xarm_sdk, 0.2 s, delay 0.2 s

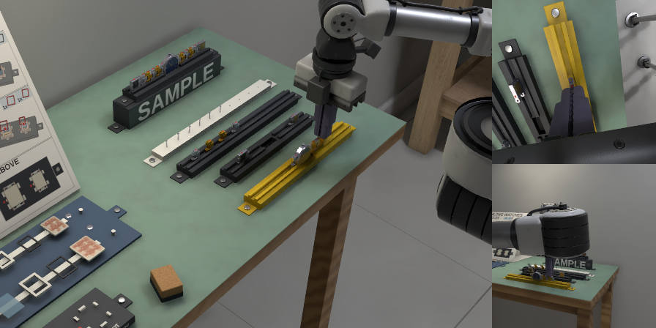R 532 -236 869, 0 -1 -100, -97 24 0, 2. Camera 227 855 1688, 29 -72 -63, -90 -42 7
arm.set_servo_cartesian([531.7, -236.3, 869.1, -179.8, -0.5, -103.7])
arm.set_gripper_position(16)

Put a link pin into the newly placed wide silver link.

arm.set_servo_cartesian([531.8, -236.2, 868.0, -179.8, -0.4, -103.7])
arm.set_gripper_position(132)
